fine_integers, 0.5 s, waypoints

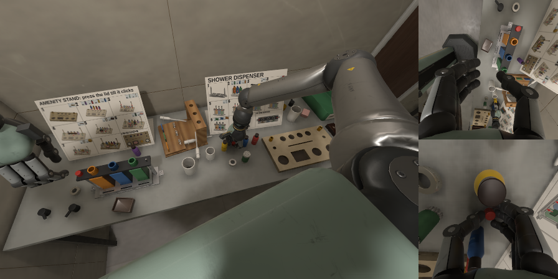R 496 -356 20, 6 1 -100, 100 8 6, 15, tips 0 -14 143, 23 10 145, 0 19 147, -23 10 145. L 436 231 382, 0 0 -100, 99 -10 0, 30, tips 0 24 145, 23 -23 146, 0 -23 146, -23 -22 146. Base. Head -26 55. Camera 120 -32 742, 52 -25 -82, -43 -90 0
49575,-35597,1953,21069,22761,698,1463,0,-1368,14322,2303,1040,14463,0,1866,14706,-2303,1038,14475,43639,23056,38166,23297,21056,53,2959,0,2449,14504,2303,-2282,14637,0,-2280,14644,-2303,-2213,14601,0,0,0,-4460,9594

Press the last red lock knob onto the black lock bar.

49604,-35066,9073,20678,23125,731,32,0,-748,14094,2303,1025,14467,0,788,14392,-2303,1035,14478,43624,23059,38171,23290,21050,43,2968,0,2439,14511,2303,-2293,14632,0,-2323,14635,-2303,-2220,14596,8,-3,5,-4454,9594
